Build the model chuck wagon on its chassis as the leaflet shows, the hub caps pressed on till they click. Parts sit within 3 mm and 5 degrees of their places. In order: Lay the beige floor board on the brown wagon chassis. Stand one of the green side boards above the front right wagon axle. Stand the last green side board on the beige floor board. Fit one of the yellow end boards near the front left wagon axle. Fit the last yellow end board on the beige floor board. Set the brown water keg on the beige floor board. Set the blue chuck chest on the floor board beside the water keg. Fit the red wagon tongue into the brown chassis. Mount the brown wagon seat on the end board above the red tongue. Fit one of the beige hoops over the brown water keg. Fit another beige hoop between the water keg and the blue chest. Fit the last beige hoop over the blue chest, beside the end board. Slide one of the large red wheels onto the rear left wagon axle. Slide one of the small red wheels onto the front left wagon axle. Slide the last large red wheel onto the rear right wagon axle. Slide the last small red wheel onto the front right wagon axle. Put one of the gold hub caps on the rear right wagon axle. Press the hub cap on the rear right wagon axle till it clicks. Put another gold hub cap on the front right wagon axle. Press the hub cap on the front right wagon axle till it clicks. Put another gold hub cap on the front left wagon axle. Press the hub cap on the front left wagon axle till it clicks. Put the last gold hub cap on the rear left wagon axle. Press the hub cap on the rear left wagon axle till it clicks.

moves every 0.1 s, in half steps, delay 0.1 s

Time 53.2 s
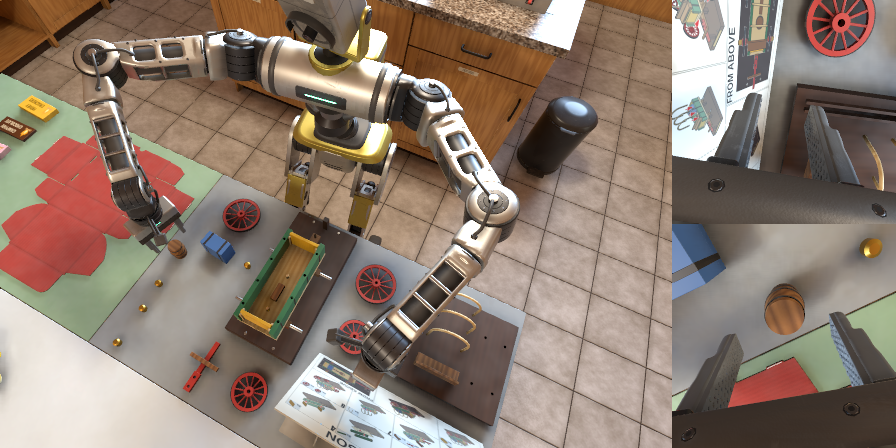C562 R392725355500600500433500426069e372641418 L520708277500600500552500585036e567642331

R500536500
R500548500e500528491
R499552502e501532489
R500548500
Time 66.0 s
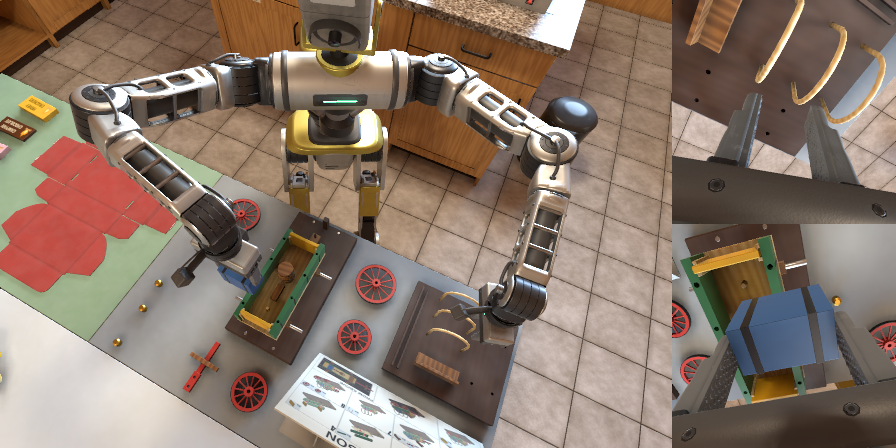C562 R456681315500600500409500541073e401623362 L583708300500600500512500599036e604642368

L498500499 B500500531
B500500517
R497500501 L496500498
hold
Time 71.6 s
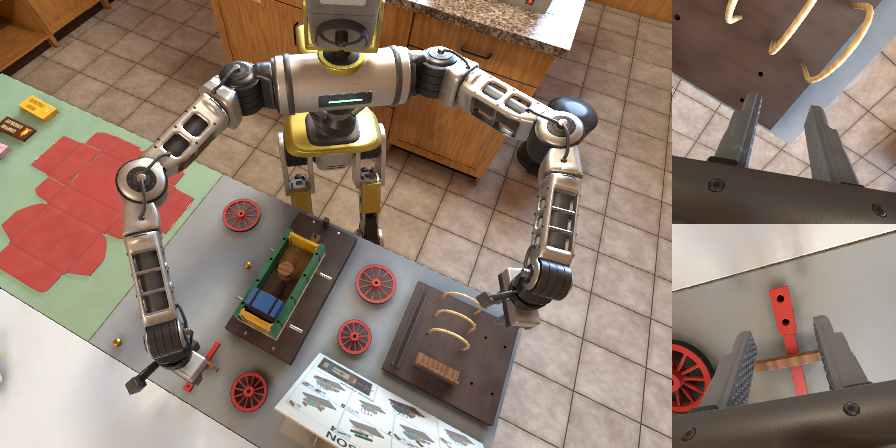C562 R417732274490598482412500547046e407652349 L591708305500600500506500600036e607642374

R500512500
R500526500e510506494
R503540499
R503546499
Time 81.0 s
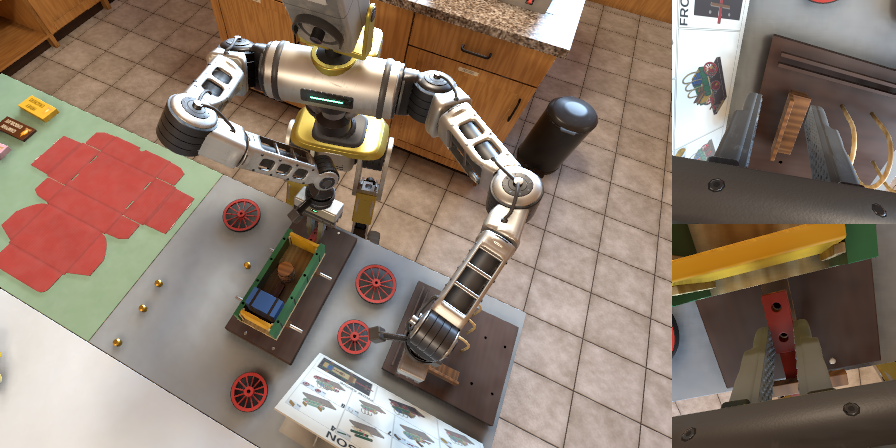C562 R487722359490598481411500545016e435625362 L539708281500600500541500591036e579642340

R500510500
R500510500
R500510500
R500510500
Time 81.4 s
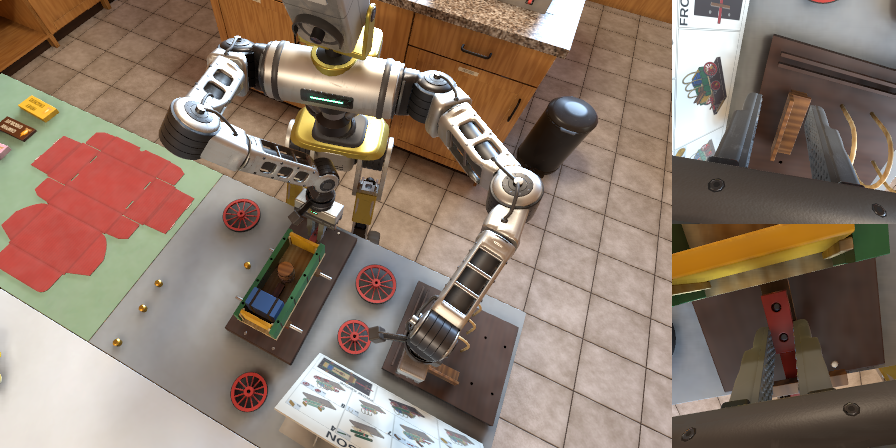C562 R487724359490598481411500545016e435627362 L539708281500600500541500591036e579642340

R500508500
hold
hold
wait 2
R500502500500500500513 L516510495
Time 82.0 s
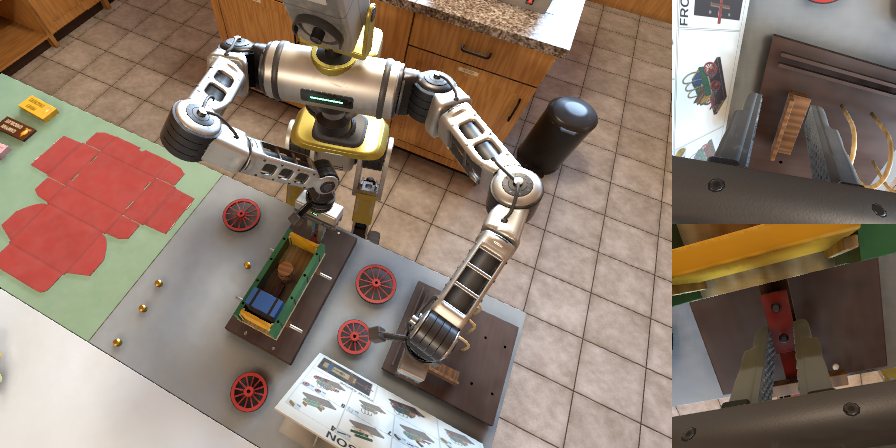C562 R487725359491598481411500545016e436628362 L539708281500600500541500591036e579642340

R500500500 L536524492500502500500
R500492500 L560544485500504500500
R498480499 L577560480
R494460499501500498500 L576570482500504500500
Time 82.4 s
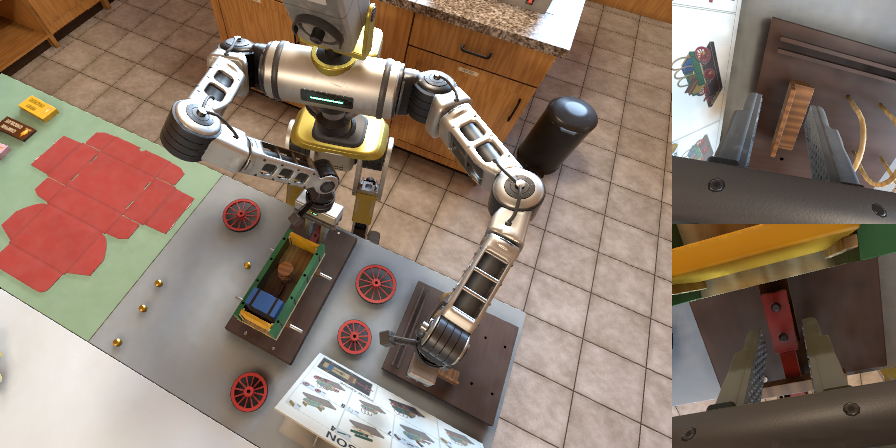C562 R487724359491598481411500545029e435626362 L549715278500600500543500590036e583647341

R487438502504500497500 L560572485
R469422506505500498500 L534566491498502499500
R448418508508500498516e421448546 L514558496
R425426509509500496500 L503540499
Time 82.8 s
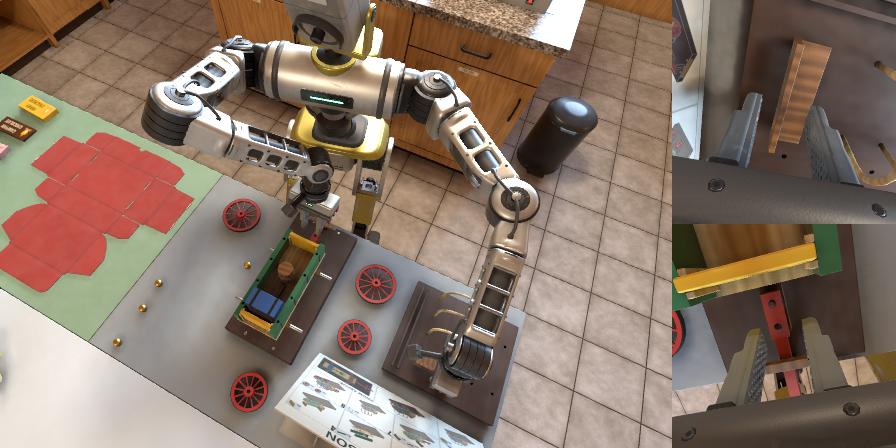C562 R482709360492598484411500545030e422617369 L560730276500600500545500590036e582655341

R407442511509500496500 L500524500
R396462512509500496500 L500512500
R389480512509500496500
R388502514509500496500
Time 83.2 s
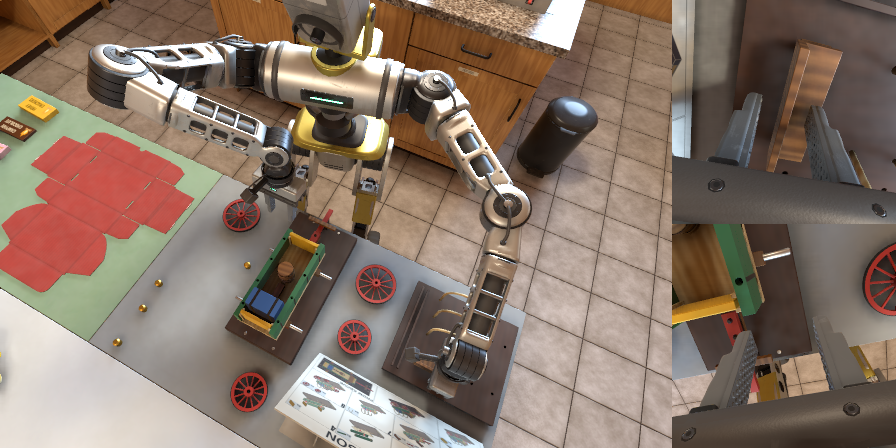C562 R461698362496599491411501545045e396616386 L560735276501600500544500590036e581657341

R390520513509500496500e412538587
R405540512508500498500
R425554509508500498500e450554550
R451552506507500499500e468552526
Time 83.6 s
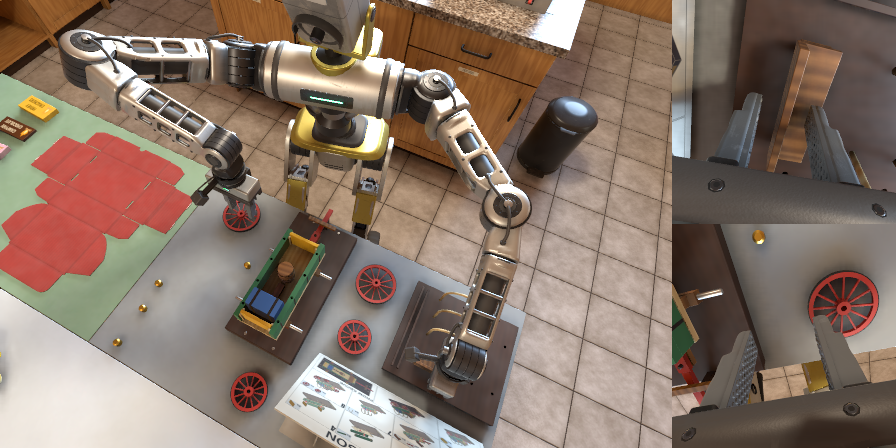C562 R439704365500600497411501545045e379626402 L560735276501600500544500590036e581657341

R474538502e484536509
R490518501
R497506501500500500500
hold
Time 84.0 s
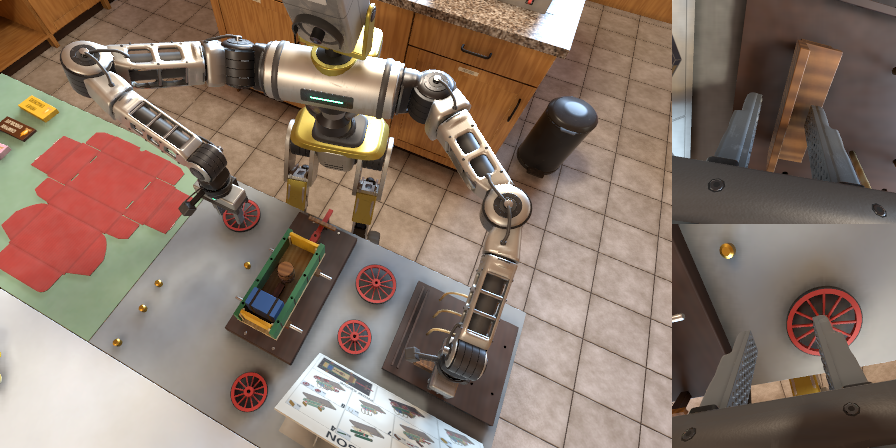C562 R434711366500600500411500545045e377631403 L560735276501600500544500590036e581657341

hold
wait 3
R501500498
hold
hold
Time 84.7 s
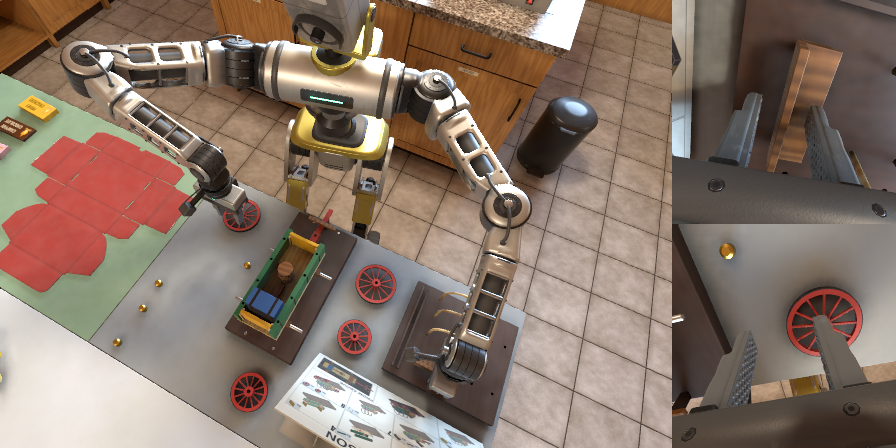C562 R434711366500600500411500545045e377631403 L560735276501600500544500590036e581657341

hold
L500500500500500500464
hold
hold
hold
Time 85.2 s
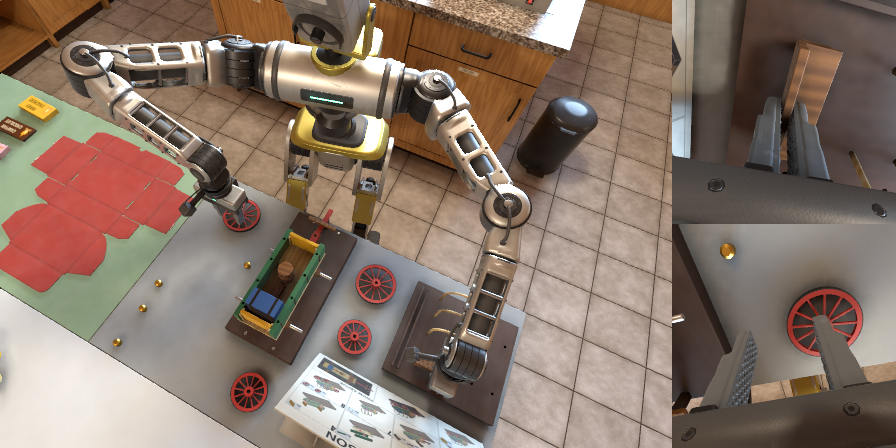C562 R434711366500600500411500545045e377631403 L560735276501600500544500590005e581657341

L500496500
L500490500
L496476503
L489458508
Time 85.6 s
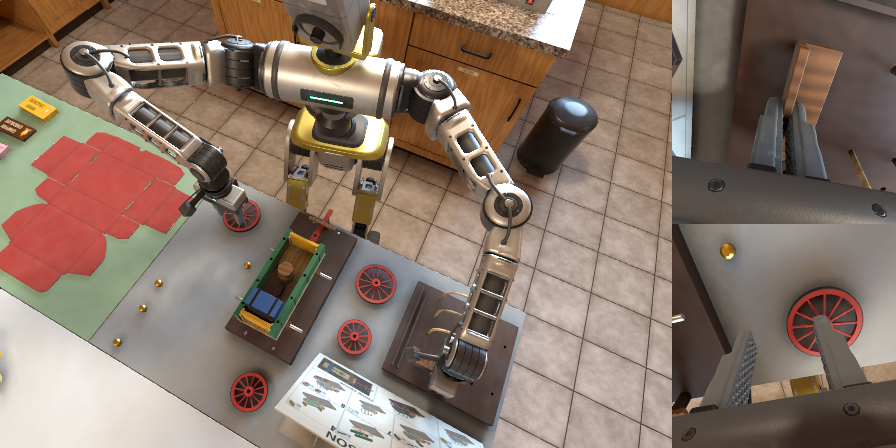C562 R434711366500600500411500545045e377631403 L560734276501600500544500590005e582655341

L472442521
L459430534
L442430548
L430434558e513454509
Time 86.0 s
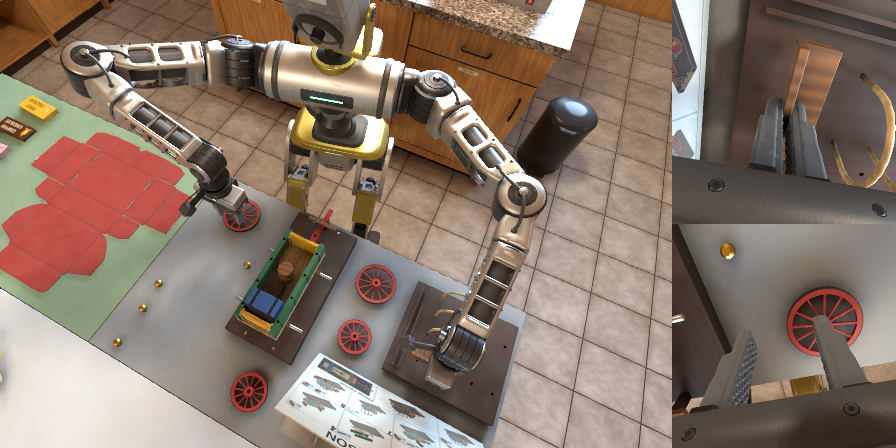C562 R434711366500600500411500545045e377631403 L553720282501600499544500590005e587647343

L423440563
L417444564
L416450566
L415454568
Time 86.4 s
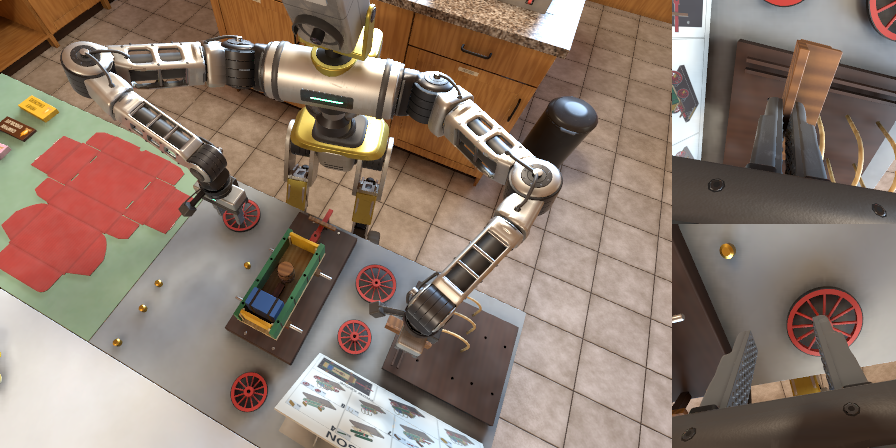C562 R434711366500600500411500545045e377631403 L535707295501600499544500590005e587639344

L413456569
L413458569
L413462569
L413466571e450472487
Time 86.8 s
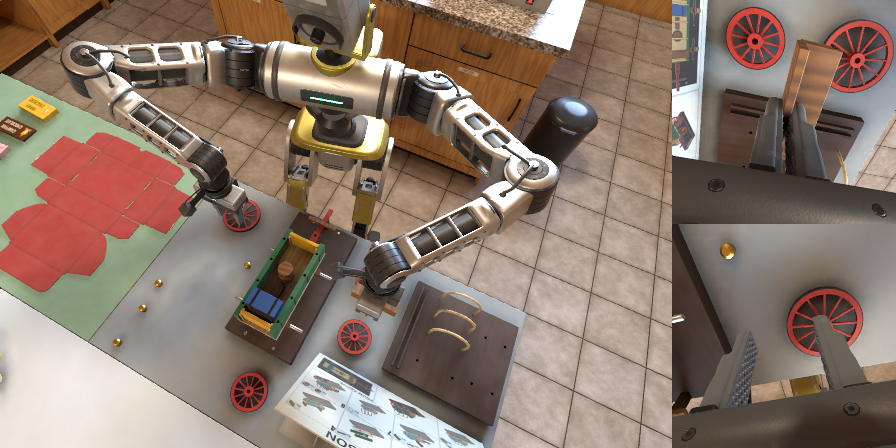C562 R434711366500600500411500545045e377631403 L516697310501600499544500590005e579634341

L411468572e440468488
L409470571
L410478569
L412490570
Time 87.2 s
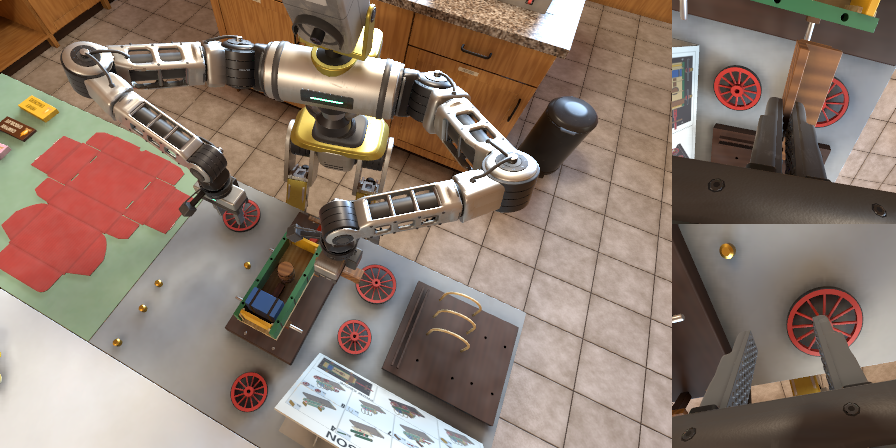C562 R434711366500600500411500545045e377631403 L496691326501600500544500590005e564628338

L420504564
L435520553
L456528535
L479528518
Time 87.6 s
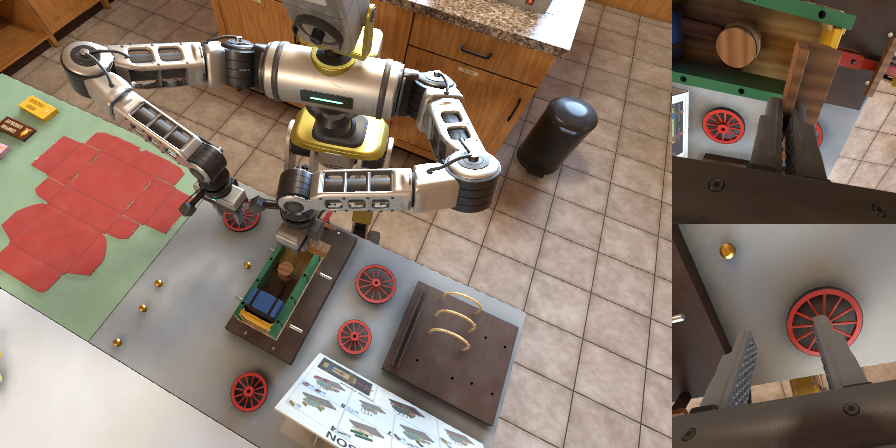C562 R434711366500600500411500545045e377631403 L480693339501600500544500590005e550628337

L492518507
hold
hold
hold
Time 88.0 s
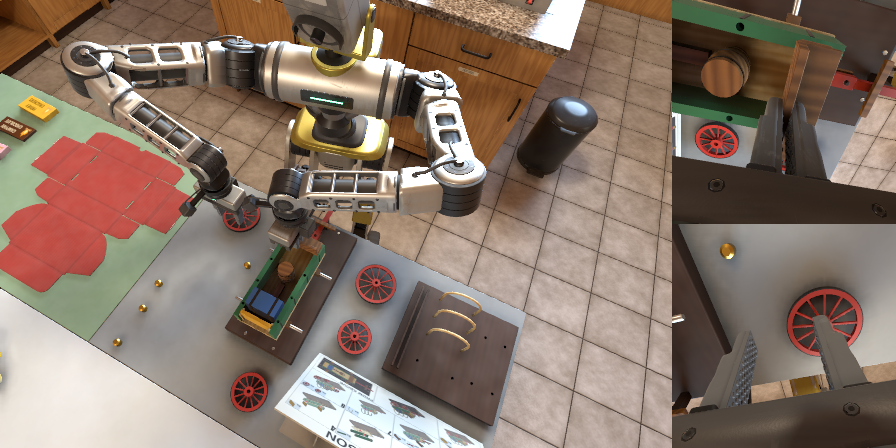C562 R434711366500600500411500545045e377631403 L478696341500600500544500590005e549629337

L500502500
L500506500
L500510500499500502500
L500512500
L501510498
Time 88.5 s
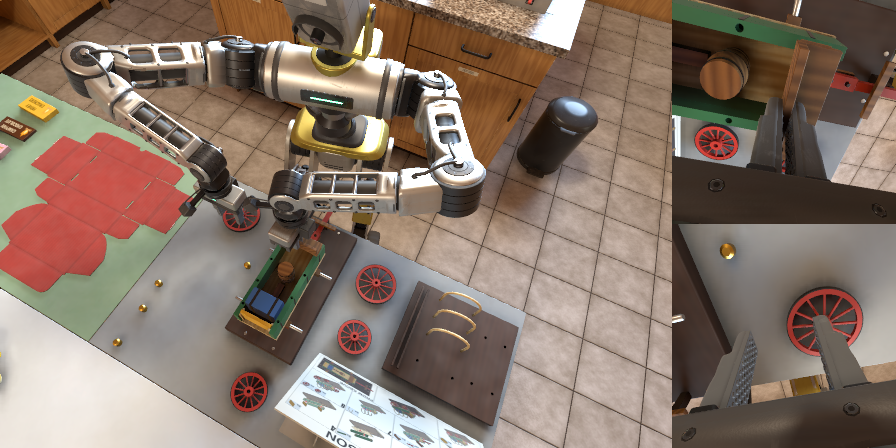C562 R434711366500600500411500545045e377631403 L478698341499600500544501590005e549630336

L501510498
L500512500
L500512500e496498500
L500508500
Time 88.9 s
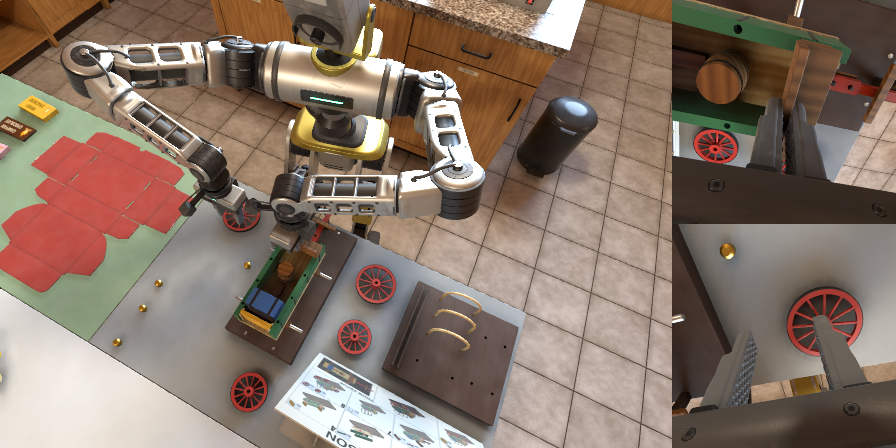C562 R434711366500600500411500545045e377631403 L478700341499600500544501590005e549631336

hold
hold
hold
L500502500500500500513
hold
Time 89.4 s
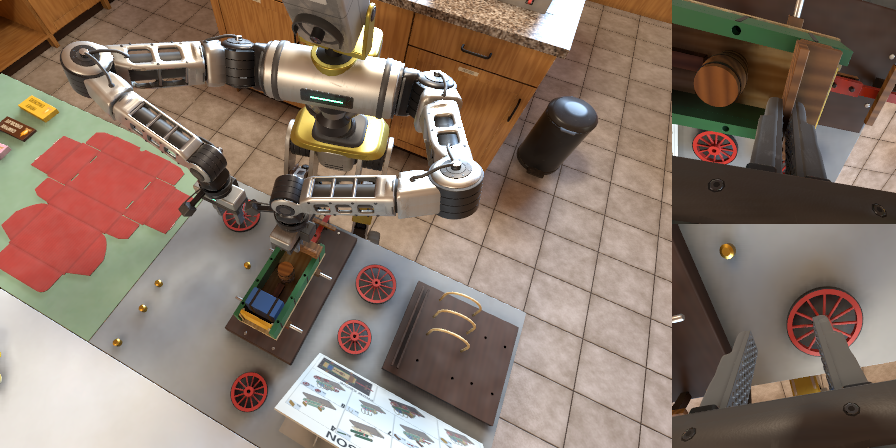C562 R434711366500600500411500545045e377631403 L478701341500600500544501590005e548631336

hold
hold
L500494500
L500486500
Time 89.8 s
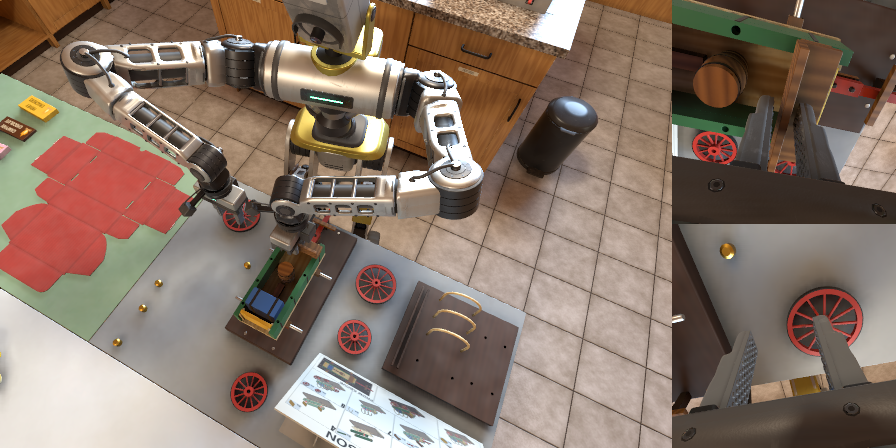C562 R434711366500600500411500545045e377631403 L478700341500600500544501590018e548631336

L508472498500496500500
L522456494500488500500
L548452487500476500500
L580460482500464500500
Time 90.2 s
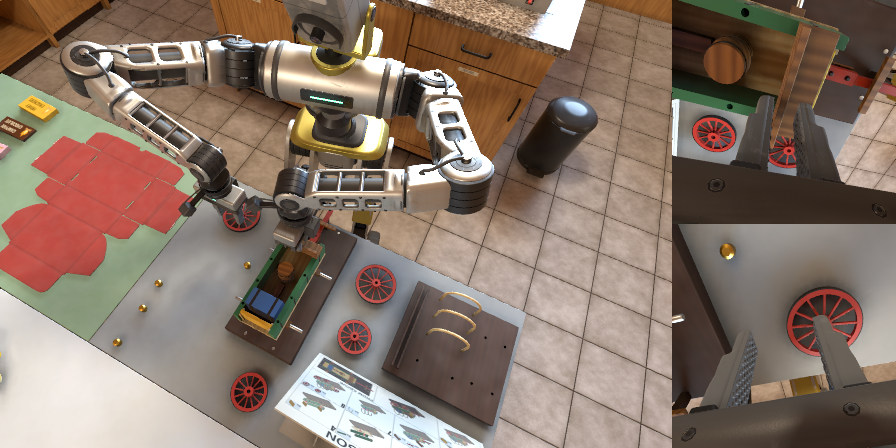C562 R434711366500600500411500545045e377631403 L483692339500600499535501594018e555626338

L604478477500456500540
L617496473501454498540
L621510470501452498540e613506534
L621516470500450500540e609512543
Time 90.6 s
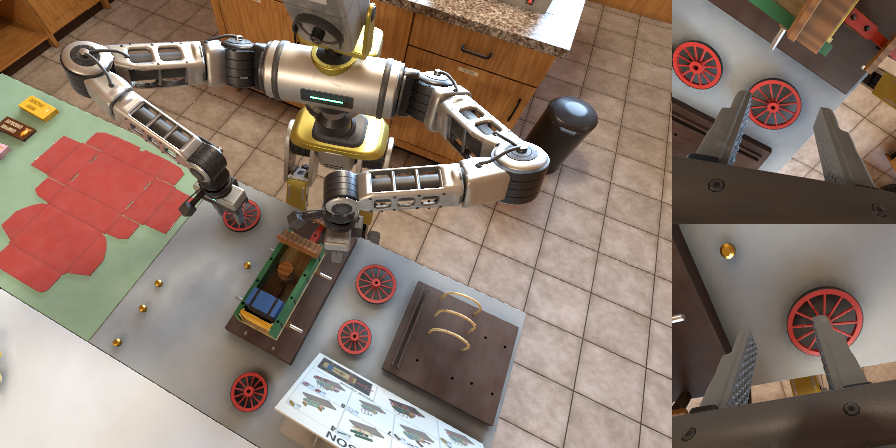C562 R434711366500600500411500545045e377631403 L508690333500600500501500600060e579626343

L620522472500452500540e606524548
L620526472501452498521e598530553
L620530472501450498500e588532559
L618534471500450500500
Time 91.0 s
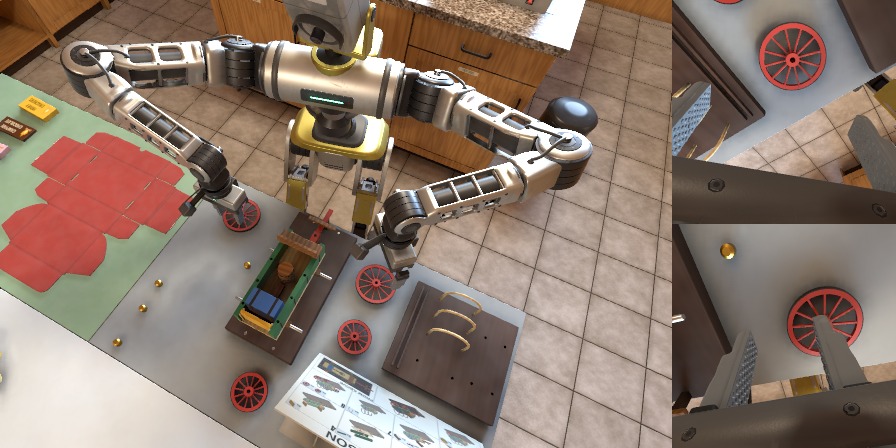C562 R434711366500600500411500545045e377631403 L535696327499600500463500593110e601632356

L618538471500452500500
L618542471501452498500
L613546472501452498500
R500500500 L610554473499452497500
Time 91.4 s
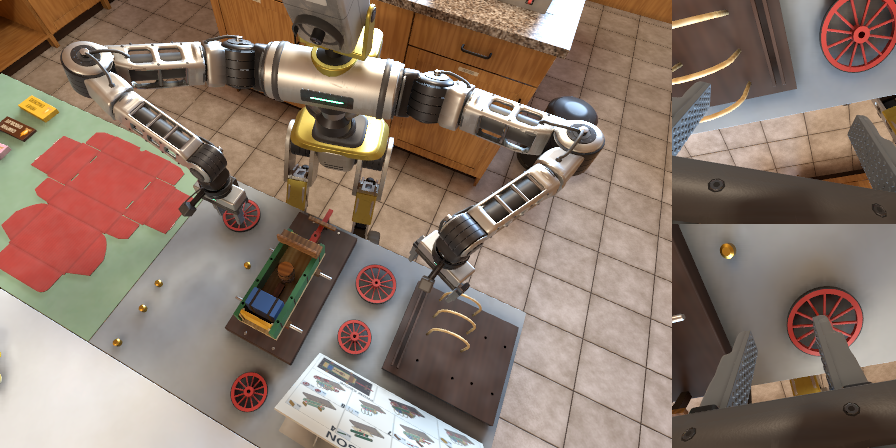C562 R434711366500600500411500545045e377631403 L561705321499600500432499573110e614641369

L599562476498454499500
L581570480500458500500
L556574485500468500500e502508505
R500500500 L530572491498480499500
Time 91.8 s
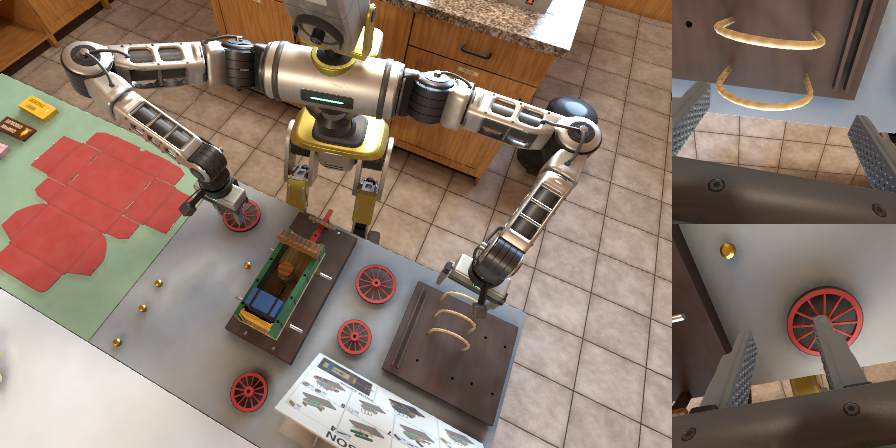C562 R434711366500600500411500545045e377631403 L579720317499600500413499549110e618646375

L512564495
L505558498
L500546500500500500500e495514488
L498530499
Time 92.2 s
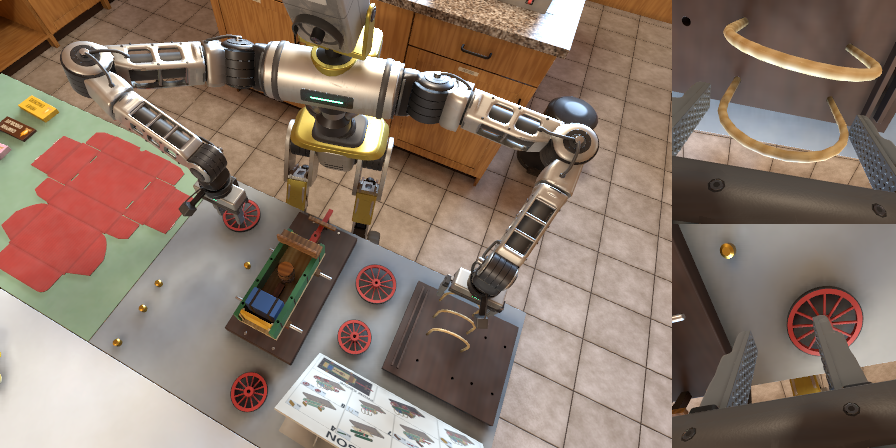C562 R434711366500600500411500545045e377631403 L581733317500600500411500545110e616648372

L498516499
L500506500
hold
hold
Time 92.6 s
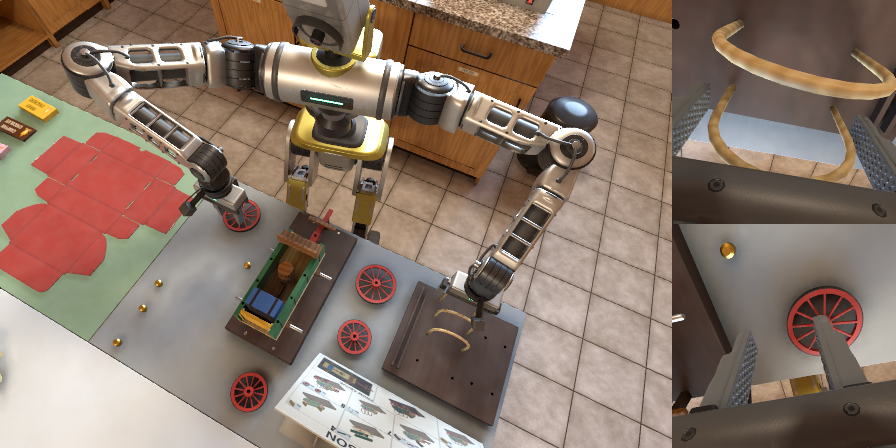C562 R434711366500600500411500545045e377631403 L581735317499600500411500545110e616649371

L500500500500500500475
hold
hold
L500500500
L500496500
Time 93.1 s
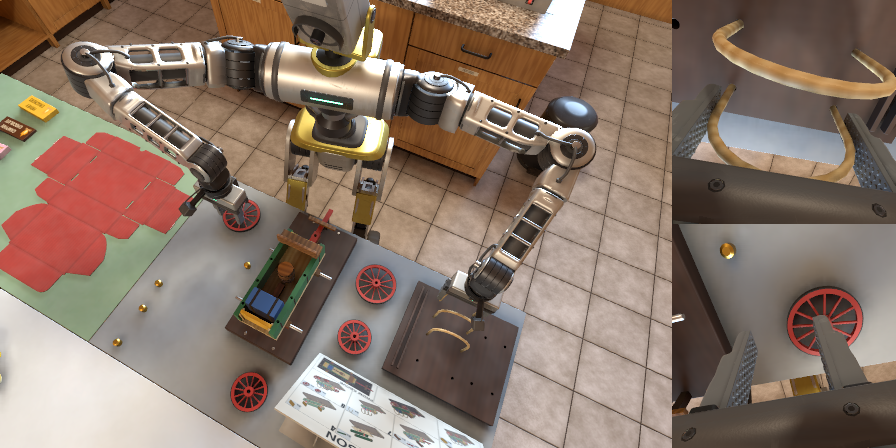C562 R434711366500600500411500545045e377631403 L581735317499600500411500545095e616649371

L500490500
L497476501
L495458502
L483438502
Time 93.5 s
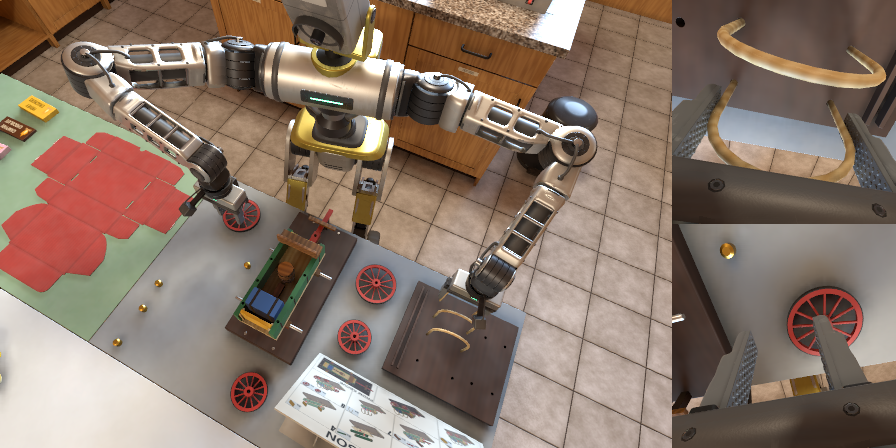C562 R434711366500600500411500545045e377631403 L580730317499600500411500545095e617648373

L466420504
L447412505
L429414509
L415420511
